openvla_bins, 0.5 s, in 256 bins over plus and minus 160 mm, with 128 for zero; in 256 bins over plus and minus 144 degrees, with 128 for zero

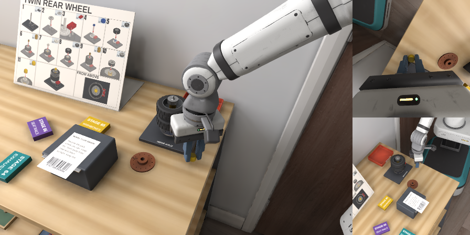R 41 92 610, -5 77 64, -96 15 -25, 19. Camera 492, 4 -77 -63

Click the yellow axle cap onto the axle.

118 67 111 129 115 117 1
